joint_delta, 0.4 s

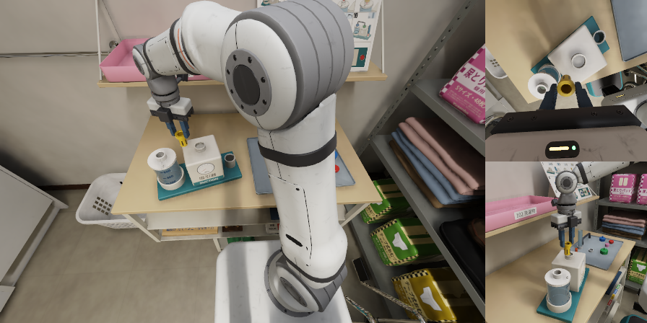R joints -40 17 95 0 68 57, 455 326 1031, 0 0 -100, -29 -96 0, 35. Torso joints 418. Camera -1 146 1443, 62 -3 -78, -5 -100 0

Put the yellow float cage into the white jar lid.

R425566420504511569496
